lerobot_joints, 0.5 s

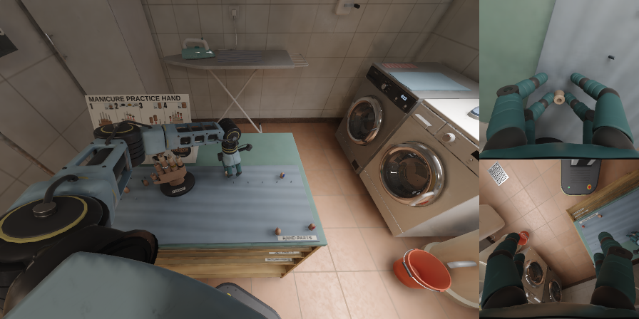R joints 0 133 35 114 -37 96 131, 333 -241 456, 0 0 -100, 0 100 0, 112, tips 19 -66 131, 19 66 131, -19 66 131, -19 -66 131. L joints 64 50 -83 83 -105 74 -96, 509 289 29, 1 -1 -100, -64 -77 0, 33, tips 19 24 131, 19 -25 131, -19 -15 133, -19 15 133. Torso joints 754. Base. Head 29 49. Camera 122 37 632, 58 31 -75, 48 -88 0
{"right_j1.pos": 0.1, "right_j2.pos": 133.2, "right_j3.pos": 34.8, "right_j4.pos": 113.8, "right_j5.pos": -36.9, "right_j6.pos": 96.1, "right_j7.pos": 130.9, "right_grip.pos": 100, "right_thumb_x.pos": 18.6, "right_thumb_y.pos": -65.9, "right_thumb_z.pos": 131.1, "right_index_x.pos": 18.6, "right_index_y.pos": 65.7, "right_index_z.pos": 131.2, "right_middle_x.pos": -18.6, "right_middle_y.pos": 65.7, "right_middle_z.pos": 131.2, "right_ring_x.pos": -18.6, "right_ring_y.pos": -65.7, "right_ring_z.pos": 131.2, "left_j1.pos": 63.5, "left_j2.pos": 50.1, "left_j3.pos": -83.0, "left_j4.pos": 82.7, "left_j5.pos": -105.3, "left_j6.pos": 74.0, "left_j7.pos": -96.0, "left_grip.pos": 29, "left_thumb_x.pos": 18.6, "left_thumb_y.pos": 24.2, "left_thumb_z.pos": 131.3, "left_index_x.pos": 18.6, "left_index_y.pos": -24.5, "left_index_z.pos": 131.3, "left_middle_x.pos": -18.6, "left_middle_y.pos": -14.9, "left_middle_z.pos": 133.2, "left_ring_x.pos": -18.6, "left_ring_y.pos": 15.2, "left_ring_z.pos": 133.3, "t1.pos": 754.5, "forward.pos": 0.0, "left.pos": 0.0, "turn_left.pos": 0.0, "pan.pos": 28.6, "tilt.pos": 48.8}

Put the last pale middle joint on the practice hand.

{"right_j1.pos": 0.2, "right_j2.pos": 133.2, "right_j3.pos": 34.8, "right_j4.pos": 113.8, "right_j5.pos": -36.9, "right_j6.pos": 96.1, "right_j7.pos": 131.0, "right_grip.pos": 100, "right_thumb_x.pos": 18.6, "right_thumb_y.pos": -65.8, "right_thumb_z.pos": 131.2, "right_index_x.pos": 18.6, "right_index_y.pos": 65.7, "right_index_z.pos": 131.2, "right_middle_x.pos": -18.6, "right_middle_y.pos": 65.7, "right_middle_z.pos": 131.2, "right_ring_x.pos": -18.6, "right_ring_y.pos": -65.7, "right_ring_z.pos": 131.2, "left_j1.pos": 67.7, "left_j2.pos": 59.6, "left_j3.pos": -80.1, "left_j4.pos": 94.3, "left_j5.pos": -101.9, "left_j6.pos": 80.9, "left_j7.pos": -95.1, "left_grip.pos": 29, "left_thumb_x.pos": 18.6, "left_thumb_y.pos": 25.0, "left_thumb_z.pos": 131.3, "left_index_x.pos": 18.6, "left_index_y.pos": -25.0, "left_index_z.pos": 131.3, "left_middle_x.pos": -18.6, "left_middle_y.pos": -4.9, "left_middle_z.pos": 129.9, "left_ring_x.pos": -18.6, "left_ring_y.pos": 5.0, "left_ring_z.pos": 130.0, "t1.pos": 754.5, "forward.pos": -0.1, "left.pos": 0.0, "turn_left.pos": 0.0, "pan.pos": 28.5, "tilt.pos": 48.8}
